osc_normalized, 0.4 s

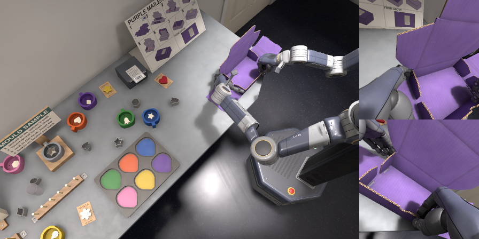R 467 -43 54, -5 6 -100, 99 -15 -6, 0, tips 13 38 125, 17 50 125, 4 51 125, -13 51 121, -29 50 110. L 552 97 51, -41 -65 -64, -91 31 27, 96, tips 15 30 113, 21 -122 113, 4 -123 114, -13 -124 110, -29 -118 91. Base. Camera 360 817 1183, 23 -33 -92, -81 -59 1

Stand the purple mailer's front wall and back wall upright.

[0.014, -0.002, 0.001, -0.001, 0.002, -0.008, 1.00, 0.000, 0.000, 0.000, 0.000, 0.000, 0.000, 0.000, 0.000, 0.000, 0.000, 0.000, 0.000, 0.000, 0.000, 0.000, -0.007, -0.032, 0.004, 0.004, 0.016, 0.130, -1.00, 0.000, 0.000, 0.000, 0.000, 0.000, 0.000, 0.000, 0.000, 0.000, 0.000, 0.000, 0.000, 0.000, 0.000, 0.000, 0.000, 0.000, 0.000]
